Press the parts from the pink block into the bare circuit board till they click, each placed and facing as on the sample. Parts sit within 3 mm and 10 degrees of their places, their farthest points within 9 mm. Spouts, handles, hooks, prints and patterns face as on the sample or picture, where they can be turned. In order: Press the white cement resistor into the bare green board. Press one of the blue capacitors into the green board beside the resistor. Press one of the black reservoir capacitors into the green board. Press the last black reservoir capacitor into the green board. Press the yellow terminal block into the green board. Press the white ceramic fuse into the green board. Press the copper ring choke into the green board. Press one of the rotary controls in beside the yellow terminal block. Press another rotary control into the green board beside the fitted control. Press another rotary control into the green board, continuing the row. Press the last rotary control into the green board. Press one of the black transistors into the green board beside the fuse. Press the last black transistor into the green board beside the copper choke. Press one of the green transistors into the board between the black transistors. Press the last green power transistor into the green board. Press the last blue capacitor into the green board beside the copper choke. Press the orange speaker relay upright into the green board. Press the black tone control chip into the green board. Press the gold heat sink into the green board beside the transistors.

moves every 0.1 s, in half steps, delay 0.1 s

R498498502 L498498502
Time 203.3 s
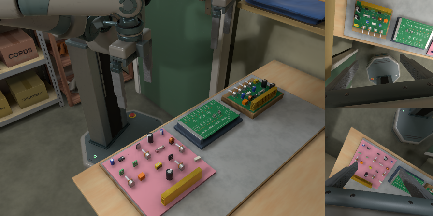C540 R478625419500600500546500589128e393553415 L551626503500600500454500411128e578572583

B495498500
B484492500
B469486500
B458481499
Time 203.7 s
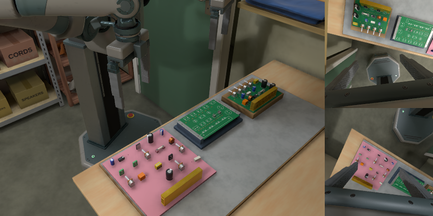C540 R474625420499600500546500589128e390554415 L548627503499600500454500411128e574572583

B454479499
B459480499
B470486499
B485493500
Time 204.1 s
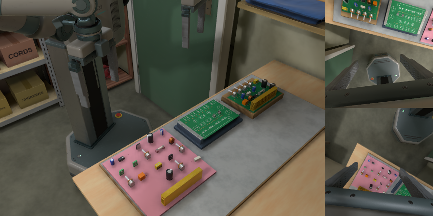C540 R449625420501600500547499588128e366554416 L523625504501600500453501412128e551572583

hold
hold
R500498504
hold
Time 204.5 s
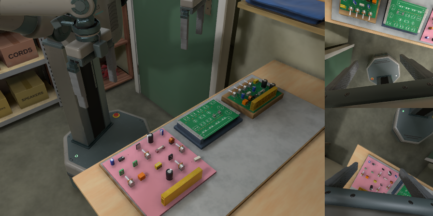C540 R452625421499600500546500589128e366553416 L525627504499600500454500411128e550573584

hold
hold
L502500504
hold
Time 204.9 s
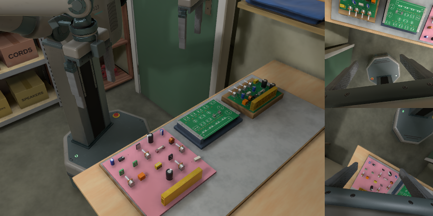C540 R450625421500600500547500589128e365553416 L523626504500600500453500412128e550572584

hold
hold
hold
hold
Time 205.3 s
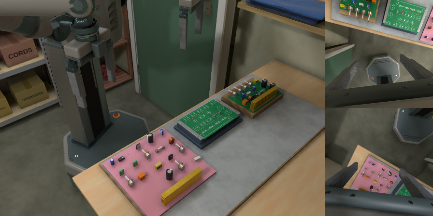C540 R450625421500600500546500589128e365554416 L524626504500600500453500411128e550572584

hold
R498498502
R494498500500502500500
R492498497500504498500
R490498495e490506501
R487500493502506498500e486506501
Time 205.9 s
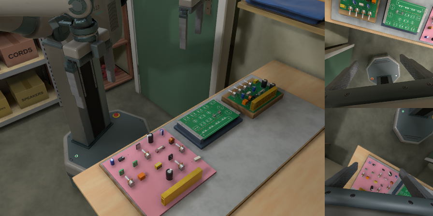C540 R449625420500600500548500588128e364555416 L524626504500600500453500411128e550572584

R483500493502506498500e484506503
R481500491502508498500e480510501
R479502492502508498500e478512502
R479504490502508496500e476518500
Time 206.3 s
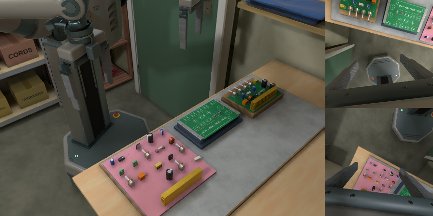C540 R447626419502600501551498586128e360556417 L524626504500600500453500411128e550572584

R477506490502510496500e474520500
R475506488504510496500e470522500
R475508488504510496500e470524500
R475510490506510496500e470528500
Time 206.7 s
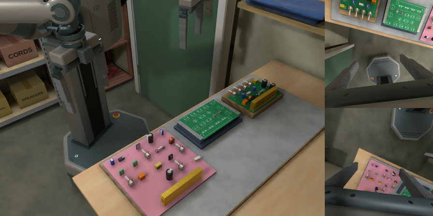C540 R443627416504600503555495583128e355560417 L524626504500600500453500412128e550572584

R475512490506512496500e470532500
R475514492506512496500e470536498
R475516494506510496500e468538498
R478520496508510495500
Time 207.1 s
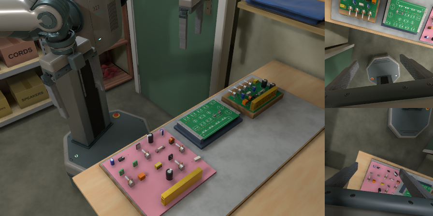C540 R440629414508600506560490579128e349566417 L524626504500600500453500411128e550572584

R480522497508510493500
R484524497510510493500
R486526501510508493500e477552494
R490528503510506495500e485556489
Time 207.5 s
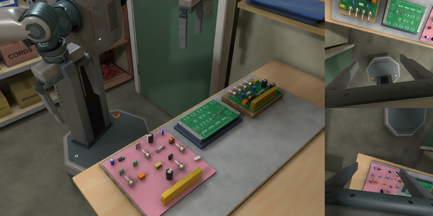C540 R437633413511599510564485576128e345572417 L524626504500600500453500412128e550572584

R494530506510506495500e489560487
R499530508510504495500e491560487
R503530510510504495500e499564484
R507530514510502495500e501564484
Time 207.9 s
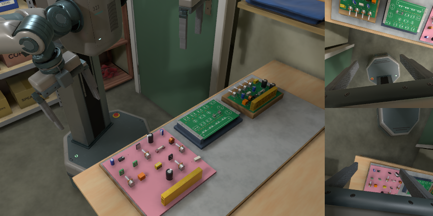C540 R436638414516597516566478572128e342583415 L524626504500600500453500411128e550572584

R513530515510500495500e509564481
R517530519510500495500e515560481
R522528520510498495500e520562478
R526528522510496497500e522556478
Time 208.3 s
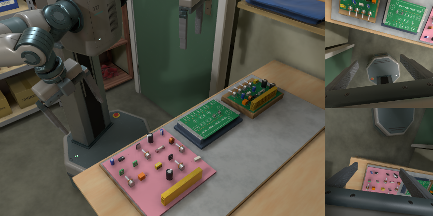C540 R438644416518596522566472570128e343593412 L524626504500600500453500412128e550572584

R530524524508494497500e530552476
R532522524508494497500e534548475
R536518525506494498500e540542477
R536516525504492498500e542536475
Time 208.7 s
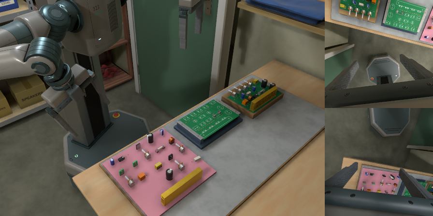C540 R443648419519594527563467570128e347600409 L524626504500600500453500411128e550572584

R538514527502492500500
R538512527502490500500
R538508527500490500500e553522478 Le500504496
R538504525500490502500e553514478
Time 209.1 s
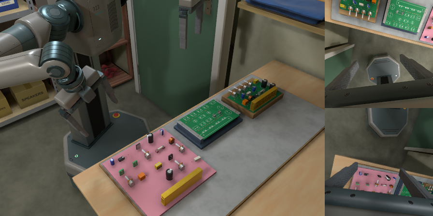C540 R449651423518594530559466573128e355605405 L524626504500600500453500411128e550572584

R538502525498490502500e555504480 Le500502496
R540500525496488502500e559500480
R536496523494488502500e557492482 Le500504498
R534492522492488503500e557488486
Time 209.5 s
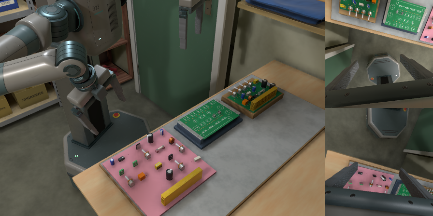C540 R455652427515594530555467576128e363606402 L524626504500600500453500412128e550572584

R531492518492490505500e551482486
R527490514490492505500e551478488
R525488512490492505500e547470490
R523488510488492505500e543470491
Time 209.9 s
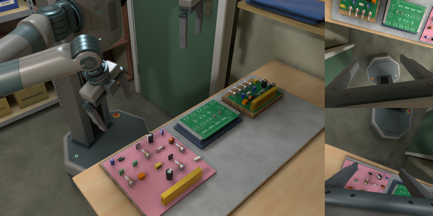C540 R461651429511596526552472581128e372602400 L524626504500600500453500411128e550572584

R521486508488492505500e544468493
R519484507488494505500e542466495
R516484503488494505500e534466495
R512482501486494505500e534464497
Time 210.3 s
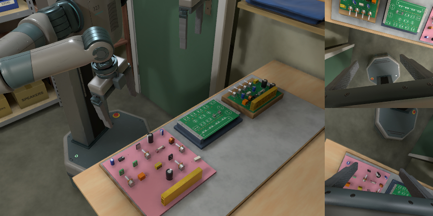C540 R464649430508598521549478585128e378597399 L524626504500600500453500411128e550573584

R510482499486496505500e532460500
R508482499486496505500e528464500
R508482497488498503500e524464502
R506482496488498503500e518464503
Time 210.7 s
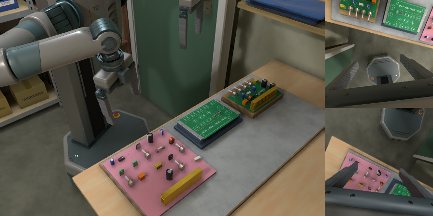C540 R466647430505599514547485587128e381592399 L524626504500600500453500411128e550572584

R506482494488498503500e520462505
R504482494488498503500e518466505
R502484494490500503500e516470505
R500484494490500503500e514474505
